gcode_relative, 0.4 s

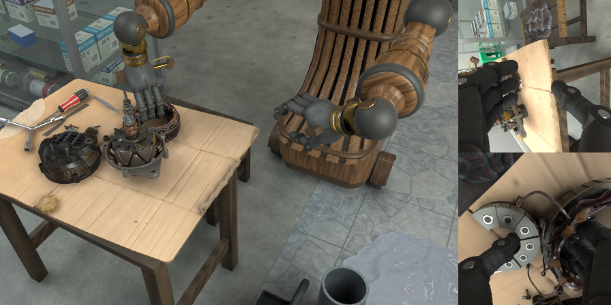R 548 -379 523, 0 1 -100, 51 86 1, 37, tips 0 -25 145, 23 37 146, 0 29 147, -23 35 146. L 528 23 609, -30 -79 -54, 20 51 -84, 39, tips 0 29 145, 23 -28 146, 0 -28 147, -23 -28 146. Camera 1271 288 1242, -64 -37 -68, -48 88 -2

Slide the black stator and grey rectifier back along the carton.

T1 G91 G1 X-0.2 Y0.0 Z-0.4 A0.0 B0.0 C0.0 S46.6
T1 M100 (thumb) 0.0 -10.9 1.4
T1 M100 (index) 0.0 8.7 0.2
T1 M100 (middle) 0.0 10.1 0.5
T1 M100 (ring) 0.0 9.5 0.3
T2 G91 G1 X0.0 Y0.0 Z0.0 A0.0 B0.0 C0.0 S39.5
